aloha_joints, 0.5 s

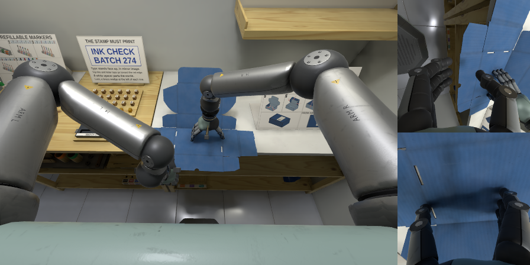R joints 91 7 -121 76 -60 8 74, 560 -36 18, 0 0 -100, 5 100 0, 126, tips 0 -77 145, 23 74 146, 0 74 147, -23 74 147. L joints 88 21 -117 139 -84 -45 30, 369 113 72, 42 -4 -91, 91 -2 42, 45, tips 0 33 145, 23 -30 147, 0 -30 147, -23 -30 146. Torso joints 755. Base. Head 1 55. Camera 126 2 671, 57 1 -82, 1 -100 0
[1.544, 0.371, -2.045, 2.432, -1.464, -0.777, 0.521, 0.36, 0.000, 0.033, 0.145, 0.023, -0.030, 0.147, 0.000, -0.030, 0.147, -0.023, -0.030, 0.146, 1.597, 0.114, -2.114, 1.327, -1.044, 0.147, 1.294, 1.00, 0.000, -0.077, 0.145, 0.023, 0.074, 0.146, 0.000, 0.074, 0.147, -0.023, 0.074, 0.147, 0.755, 0.000, 0.000, 0.000, 0.011, 0.960]

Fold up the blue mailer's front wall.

[1.580, 0.289, -2.092, 2.430, -1.464, -0.766, 0.587, 0.36, 0.000, 0.033, 0.145, 0.023, -0.030, 0.146, 0.000, -0.030, 0.147, -0.023, -0.031, 0.146, 1.587, 0.109, -2.121, 1.316, -1.039, 0.146, 1.289, 1.00, 0.000, -0.075, 0.145, 0.023, 0.073, 0.147, 0.000, 0.074, 0.147, -0.023, 0.073, 0.147, 0.753, 0.000, 0.000, 0.001, 0.012, 0.960]
